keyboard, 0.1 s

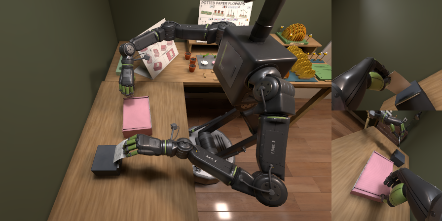R -174 617 637, 1 100 1, -3 1 -100, 29, tips 15 25 125, 21 69 126, 4 69 126, -13 70 122, -27 72 109. L -139 578 283, -84 54 -1, 54 84 0, 0, tips 15 -43 123, 20 -54 125, 4 -53 125, -12 -48 121, -28 -51 109. Base. Camera 1533, 2 77 63, 100 -2 0

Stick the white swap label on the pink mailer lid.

R> s1 L> d6 r1 w21
